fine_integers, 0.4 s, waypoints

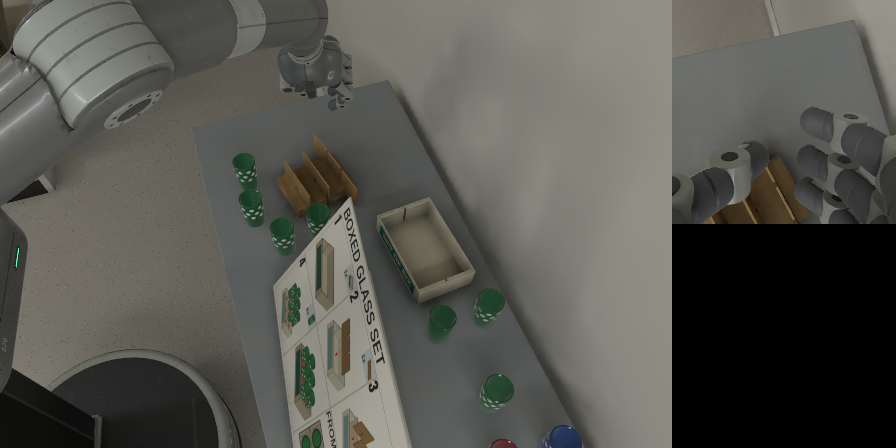R 646 450 200, 18 38 -91, 97 -20 11, 21, tips 0 -24 176, 30 20 178, 0 20 178, -30 20 178. Camera 538 -346 964, 9 53 -84, 98 -18 -2
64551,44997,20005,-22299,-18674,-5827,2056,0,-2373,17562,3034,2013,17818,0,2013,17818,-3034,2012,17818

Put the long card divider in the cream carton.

64833,41170,14922,-19851,-22086,-3930,551,0,-1110,17174,3034,1216,17631,0,1216,17631,-3034,1216,17632
